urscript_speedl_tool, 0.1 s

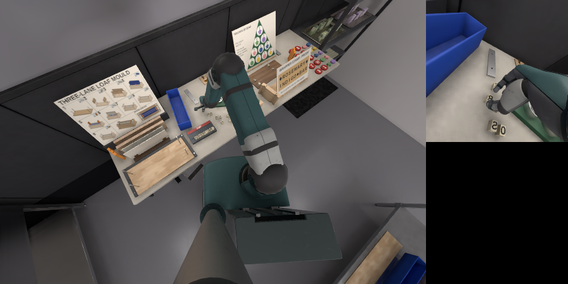R -75 852 605, -12 99 -3, -23 0 97, 12, tips 15 28 124, 16 67 125, 6 44 74. Base. Head -3 68. Camera 893, 0 93 37, 100 0 0

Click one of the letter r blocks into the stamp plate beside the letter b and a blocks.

speedl(in_tool([-0.005, -0.004, 0.040, 0.00, 0.00, 0.00]), a=5)
rq_move(222)
set_thumb([0.002, -0.036, 0.008])
set_index([-0.008, 0.020, 0.007])
set_middle([0.000, 0.010, 0.007])
set_base([0.000, 0.000, 0.00])
set_head([0.00, 0.00])
